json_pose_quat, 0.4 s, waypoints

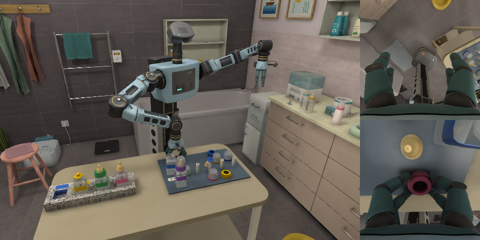R 336 -261 24, 0 0 -100, -44 -90 0, 33, tips 19 -25 131, 19 25 131, -19 24 131, -19 -23 131. L 428 365 369, 0 0 -100, 52 -86 0, 112, tips 19 66 131, 19 -66 131, -19 -66 131, -19 66 131. Base. Camera 1149 -941 757, -68 60 -42, 66 75 0
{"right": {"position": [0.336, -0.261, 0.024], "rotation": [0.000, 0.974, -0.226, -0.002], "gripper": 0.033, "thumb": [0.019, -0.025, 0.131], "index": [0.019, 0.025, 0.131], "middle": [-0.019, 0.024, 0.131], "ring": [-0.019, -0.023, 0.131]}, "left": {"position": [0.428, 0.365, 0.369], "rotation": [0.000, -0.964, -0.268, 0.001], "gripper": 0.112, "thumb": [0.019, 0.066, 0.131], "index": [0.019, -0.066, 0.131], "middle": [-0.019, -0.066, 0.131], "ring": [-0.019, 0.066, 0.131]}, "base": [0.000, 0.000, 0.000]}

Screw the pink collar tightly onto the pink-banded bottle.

{"right": {"position": [0.337, -0.275, 0.074], "rotation": [0.003, 0.974, -0.227, 0.001], "gripper": 0.019, "thumb": [0.018, -0.017, 0.129], "index": [0.019, 0.011, 0.128], "middle": [-0.019, 0.011, 0.127], "ring": [-0.019, -0.010, 0.127]}, "left": {"position": [0.428, 0.364, 0.369], "rotation": [0.001, -0.964, -0.265, 0.000]}}
